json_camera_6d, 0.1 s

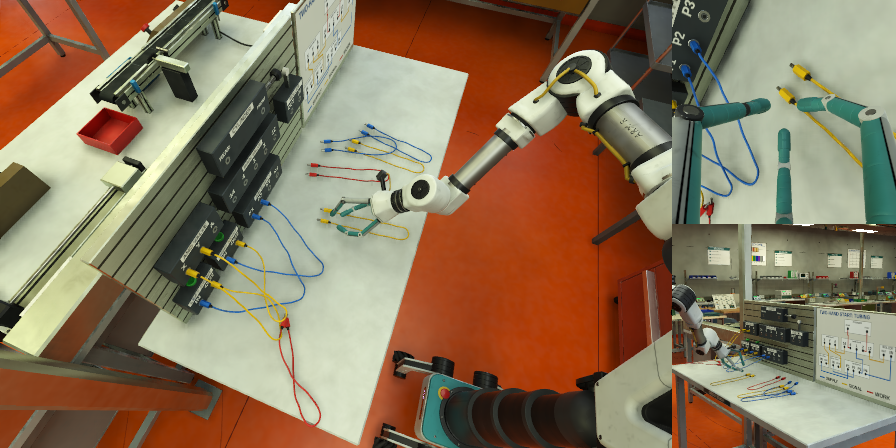R 9 -17 981, -71 19 67, 66 50 56, 35, tips 0 -24 199, 21 12 199, -21 12 199. Base. Camera 899, 2 -49 -87
{"arm": {"position": [0.009, -0.017, 0.981], "rotation": [0.233, -0.845, 0.482, 0.660, 0.501, 0.560], "gripper": 0.035, "thumb": [0.000, -0.024, 0.199], "index": [0.021, 0.012, 0.199], "middle": [-0.021, 0.012, 0.199]}, "base": [0.000, 0.000, 0.000]}

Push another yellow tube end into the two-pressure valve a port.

{"arm": {"position": [-0.004, -0.016, 0.990], "rotation": [0.241, -0.842, 0.482, 0.659, 0.507, 0.556], "gripper": 0.027, "thumb": [0.000, -0.020, 0.199], "index": [0.017, 0.010, 0.199], "middle": [-0.017, 0.010, 0.199]}, "base": [0.000, 0.000, 0.000]}
